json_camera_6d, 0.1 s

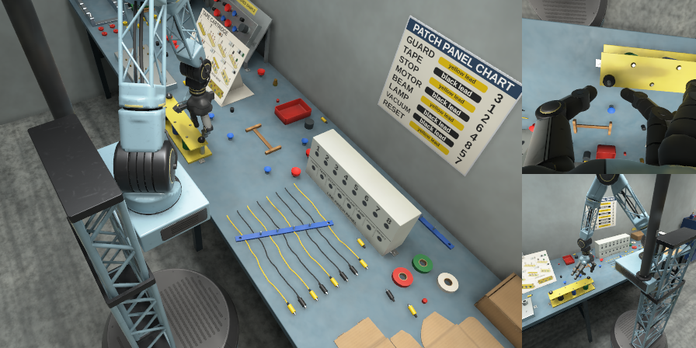R -238 -182 1555, -6 65 76, -58 -64 51, 41, tips 0 -33 175, 30 125 157, 0 31 178, -30 125 157. Base. Camera 1228, 6 -65 -76
{"arm": {"position": [-0.238, -0.182, 1.555], "rotation": [-0.816, 0.406, -0.412, -0.575, -0.641, 0.507], "gripper": 0.041, "thumb": [0.000, -0.033, 0.175], "index": [0.030, 0.125, 0.157], "middle": [0.000, 0.031, 0.178], "ring": [-0.030, 0.125, 0.157]}, "base": [0.000, 0.000, 0.000]}

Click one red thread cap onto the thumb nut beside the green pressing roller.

{"arm": {"position": [-0.238, -0.182, 1.555], "rotation": [-0.816, 0.406, -0.412, -0.575, -0.641, 0.508], "gripper": 0.051, "thumb": [0.000, -0.042, 0.179], "index": [0.030, 0.124, 0.157], "middle": [0.000, 0.040, 0.181], "ring": [-0.030, 0.125, 0.157]}, "base": [0.000, 0.000, 0.000]}
